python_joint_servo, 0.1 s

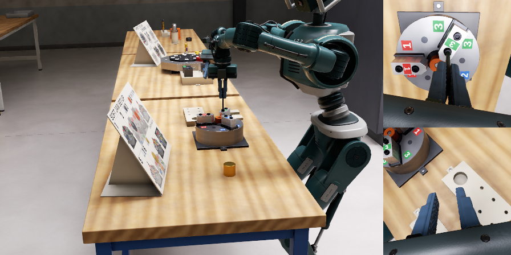R joints 103 91 -101 119 -66 60 -37, 402 -302 200, 31 55 -77, 86 -50 -1, 26. L joints 109 5 -104 96 109 -77 -16, 380 -53 177, -1 0 -100, -97 22 1, 6. Torso joints 373. Base. Camera 672 1836 692, -8 -94 -32, -100 9 -2
right.servo_j([1.803, 1.595, -1.755, 2.082, -1.150, 1.047, -0.651])
right.gripper.move(0.026)
left.servo_j([1.910, 0.093, -1.808, 1.679, 1.900, -1.345, -0.288])
left.gripper.move(0.006)
torso.move(0.373)
base.move(0.000, 0.000, 0.000)

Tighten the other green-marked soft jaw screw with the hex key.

right.servo_j([1.804, 1.595, -1.754, 2.081, -1.149, 1.050, -0.650])
left.servo_j([1.868, 0.102, -1.761, 1.674, 1.854, -1.385, -0.793])
left.gripper.move(0.000)
torso.move(0.371)
